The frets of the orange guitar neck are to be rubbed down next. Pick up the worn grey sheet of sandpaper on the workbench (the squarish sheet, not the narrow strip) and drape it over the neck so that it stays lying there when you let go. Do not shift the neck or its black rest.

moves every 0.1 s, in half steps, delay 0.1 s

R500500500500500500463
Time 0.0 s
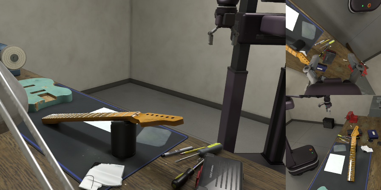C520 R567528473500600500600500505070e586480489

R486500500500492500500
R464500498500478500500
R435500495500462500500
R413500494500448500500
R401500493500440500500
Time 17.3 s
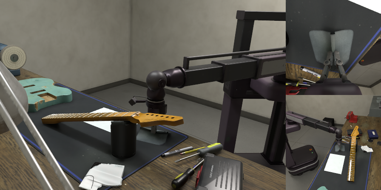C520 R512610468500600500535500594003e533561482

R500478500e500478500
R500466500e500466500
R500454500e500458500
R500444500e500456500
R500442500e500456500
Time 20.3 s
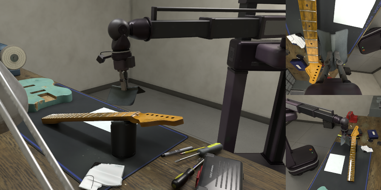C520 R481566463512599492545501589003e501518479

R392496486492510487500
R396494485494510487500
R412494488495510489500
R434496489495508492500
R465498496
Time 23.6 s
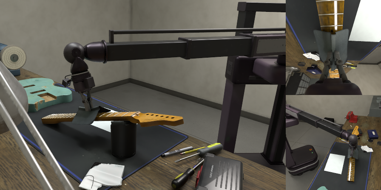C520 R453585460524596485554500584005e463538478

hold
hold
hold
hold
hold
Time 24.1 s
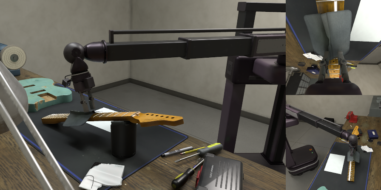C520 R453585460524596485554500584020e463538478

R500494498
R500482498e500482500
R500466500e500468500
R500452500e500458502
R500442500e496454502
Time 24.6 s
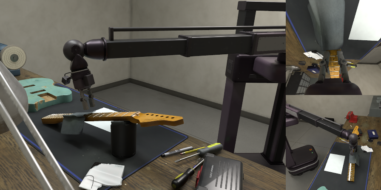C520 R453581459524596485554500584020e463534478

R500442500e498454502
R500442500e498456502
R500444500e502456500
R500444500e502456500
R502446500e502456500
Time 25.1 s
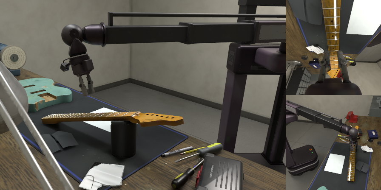C520 R453568460525596485554499584020e463522478

R502454500e506456497
R500472500e504470498
hold
hold
hold
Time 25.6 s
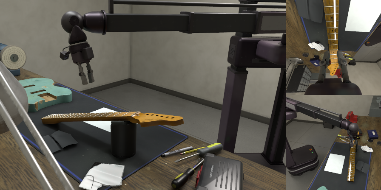C520 R453560460524596485554500584020e463513478

hold
hold
R485504494501494512513
R468508485503486526500
R451508479506476540500
R439506477509470547500
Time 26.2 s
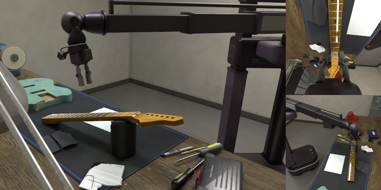C520 R450561458516598487549503587030e464513476

R433500473514468551500
R432492471516468553500
R432484471520468552500
R437476475522470550500
R447474478519474542500
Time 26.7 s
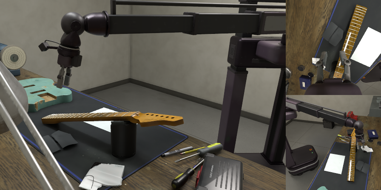C520 R432560451473596497519508598033e467513465

R460476482516480532500
R479484490510490519500
R494494497
R500498500
hold
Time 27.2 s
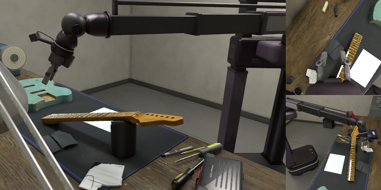C520 R424556447451587502504500600033e469513459

hold
R500504500
R500514500e500516500
R500528500e500528500
R500538500e500538500
R500548500e498542500
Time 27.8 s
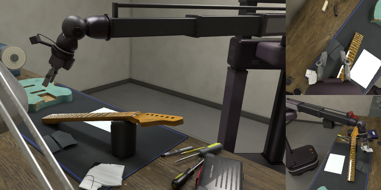C520 R424558447451587502504500600033e469516459

R500556500e494544501
R500558498e494544501
R500554500e498544500
R500554500e500544500
R500554500e500544500
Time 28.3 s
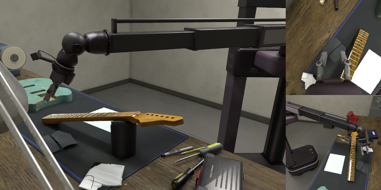C520 R424571447452588502504500600033e468528459

R500554500e500544500
R500556500e500544500
R500554500e500544500
R500554500e500544500
R500554500e500544500
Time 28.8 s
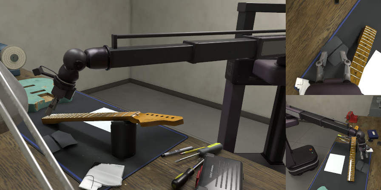C520 R424584447452588502504500600033e468541459

R502554500e500544500
R500554500e500544500
R500552500e500544500
R500552500e500544500
R500552500e502544500
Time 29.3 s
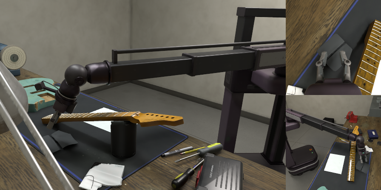C520 R424596447452588502504500600033e468553459

R500546498e504544500
R500534498e506538499
R502520500e504522502
hold
hold
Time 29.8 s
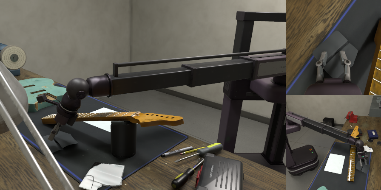C520 R424606447451587502504500600033e469563459

hold
hold
R498500504
R499500508
hold
hold
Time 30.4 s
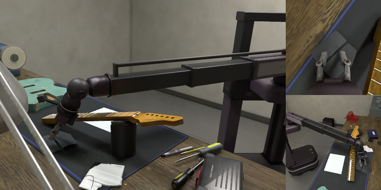C520 R424606448451587502504500600033e469563460

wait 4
R500502500
R500504500
R500506500
R500506500
R500508500
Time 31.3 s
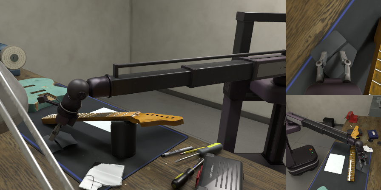C520 R424607448451587502504500600033e469564460

R500508500
R500508500
R502508500
R502510500
R500510500
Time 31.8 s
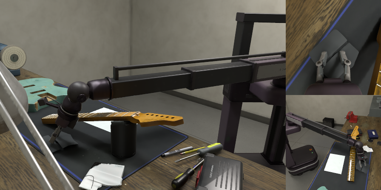C520 R424609448451587502504500600033e469566460

R500510500
R500510500
R500510500
R500510500
R500510500
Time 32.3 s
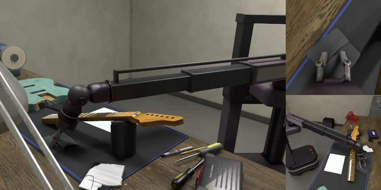C520 R424612448451587502504500600033e469569460

R500510500
R500498500e500498500
hold
hold
hold
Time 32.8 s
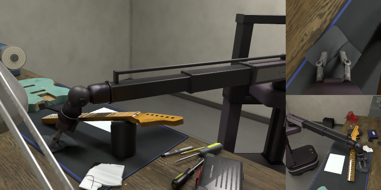C520 R424612448451587502504500600033e469570460

hold
hold
hold
hold
R500502500
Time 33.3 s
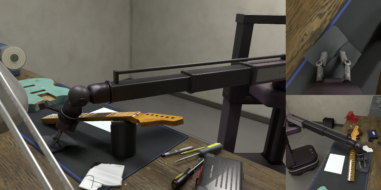C520 R424612449451587502504500600033e469570460

R500504500
R500506500
R500500500
hold
hold
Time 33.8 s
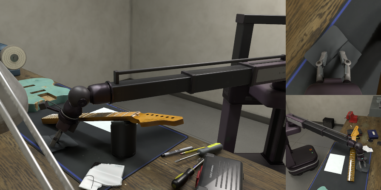C520 R424613449451587502504500600033e469571460

hold
hold
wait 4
R500500500500500500490
hold
hold
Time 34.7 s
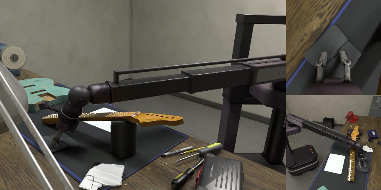C520 R424613449451587502504500600032e469570460

hold
R500502498500500500497
hold
hold
hold
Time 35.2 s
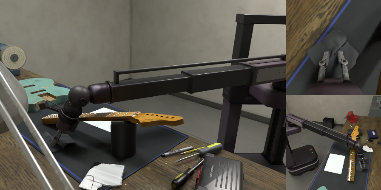C520 R424612449451587502504500600021e469570460

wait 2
R498502500500500500490
R498502500500500500490
R498502500500500500490
hold
R500502498
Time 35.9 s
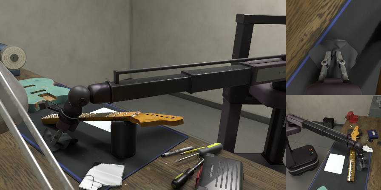C520 R424612449451587502504500600012e469570460

hold
hold
hold
R498502498500500500497
hold
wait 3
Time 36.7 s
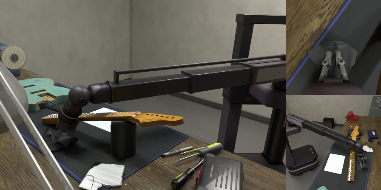C520 R424612449451587502504500600009e469570460

hold
hold
R500502500500500500495
R500502500500500500495
hold
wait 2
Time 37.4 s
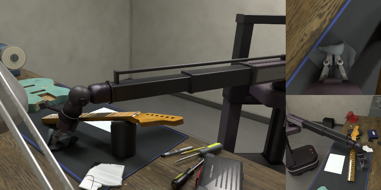C520 R424612449450587502504500600004e469570460

hold
hold
hold
hold
hold
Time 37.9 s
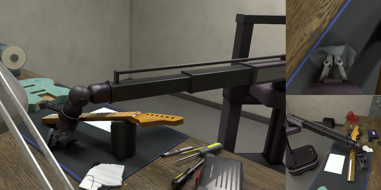C520 R424612449450587502504500600003e469570460

hold
R500498496
R500488496e498486498
R498474498e498474500
R500460500e498462500
R500450500e502456500
R500442500e506454499
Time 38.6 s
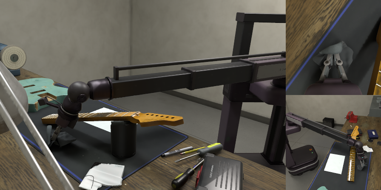C520 R424608449451587502504500600002e469565460

R500442500e504454500
R500446500e502456500
R500446500e500456500
R500448500e500456500
R500444500e502456500
